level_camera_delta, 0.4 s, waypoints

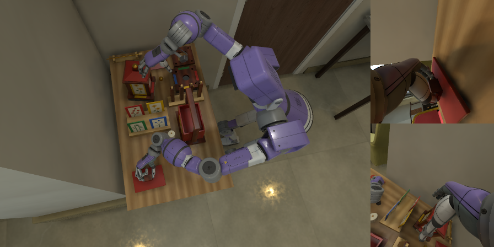R -101 852 541, 0 100 0, -98 0 -21, 96, tips 15 -12 123, 21 106 124, 4 106 125, -13 107 122. L -163 1203 145, 17 61 -77, 98 0 22, 34, tips 16 -21 124, 24 -70 125, 6 -69 125, -10 -40 64. Base. Camera 1997, 2 94 34, 100 -3 0

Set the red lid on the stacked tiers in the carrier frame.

R500500500 L501475499501500500485t503468490i498517495m499517494r500500497 B499500500
